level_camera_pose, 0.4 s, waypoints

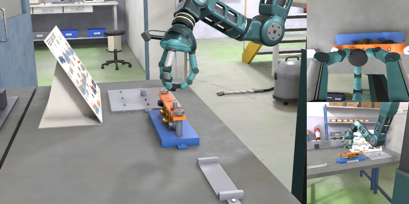R 47 281 1149, -16 98 -9, 40 14 90, 38, tips 0 -27 152, 24 14 152, -23 14 152. Camera 429, -1 28 96, 100 2 0
R512570537484598491540514590038t500500500i500500500m500500500

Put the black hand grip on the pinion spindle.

R513573530500600498536502593024t500512495i485490493m515491494
